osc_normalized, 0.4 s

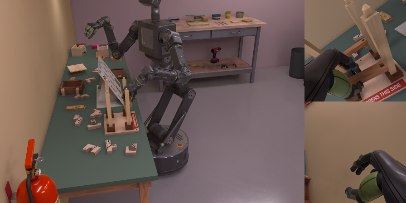R 408 -391 388, 68 -1 -73, 62 55 57, 36, tips 15 21 124, 24 72 125, 7 73 125, -10 40 66, -21 39 59. L 492 399 160, 1 -14 -99, -89 45 -7, 16, tips 15 -30 124, 23 -61 126, 6 -61 125, -10 -43 56, -22 -42 51. Base. Camera 1251 1843 952, -48 -75 -44, -83 55 -3

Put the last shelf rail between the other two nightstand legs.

[0.000, 0.000, 0.000, 0.000, 0.000, 0.000, 0.25, 0.000, 0.000, 0.000, 0.000, 0.000, 0.000, 0.000, 0.000, 0.000, 0.000, 0.000, 0.000, 0.000, 0.000, 0.000, 0.063, -0.011, -0.001, -0.001, -0.010, 0.062, 0.99, 0.000, 0.000, 0.000, 0.000, 0.000, 0.000, 0.000, 0.000, 0.000, 0.000, 0.000, 0.000, 0.000, 0.000, 0.000, 0.000, 0.000, 0.000]
